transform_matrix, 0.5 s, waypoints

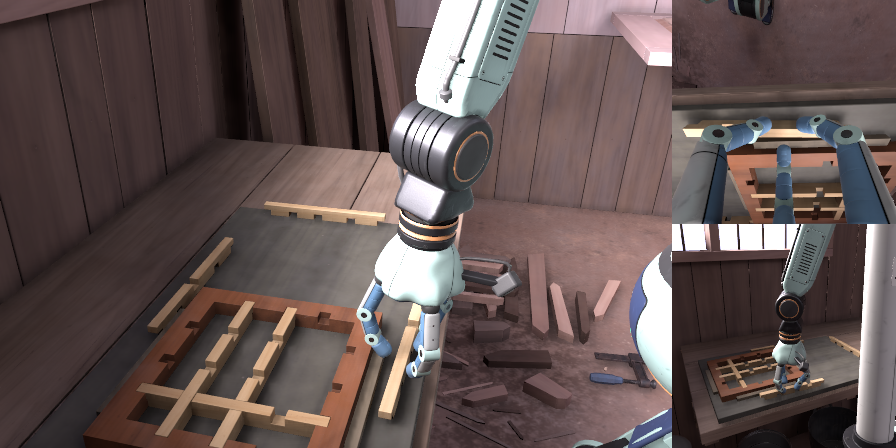R 269 286 53, 8 1 -100, 24 97 3, 34, tips 0 -25 147, 22 12 147, -22 13 147. Base. Camera 31 815 505, 48 -75 -45, -84 -53 0
matrix: -0.967 0.241 0.076 0.269 0.243 0.970 0.014 0.286 -0.070 0.032 -0.997 0.053; gripper: 0.034; thumb: 0.000 -0.025 0.147; index: 0.022 0.012 0.147; middle: -0.022 0.013 0.147
base: 0.000 0.000 0.000

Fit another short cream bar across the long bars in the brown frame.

matrix: -0.967 0.242 0.072 0.269 0.245 0.969 0.023 0.286 -0.065 0.040 -0.997 0.041; gripper: 0.020; thumb: 0.000 -0.017 0.147; index: 0.014 0.008 0.147; middle: -0.014 0.008 0.147
base: -0.001 0.000 0.000
